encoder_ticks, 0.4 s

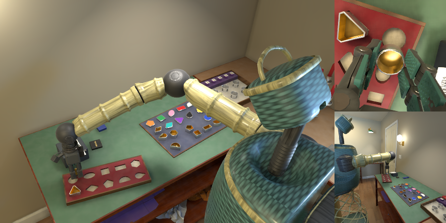R joints 97 -5 66 71 106 70 3, 756 278 75, -1 0 -100, 93 -36 -1, 39. Torso joints 642. Camera -117 576 1156, 55 -53 -65, -67 -75 4
3157,1992,2803,2859,3256,2842,2082,39,642

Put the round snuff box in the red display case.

3151,1979,2803,2839,3257,2844,2082,32,642
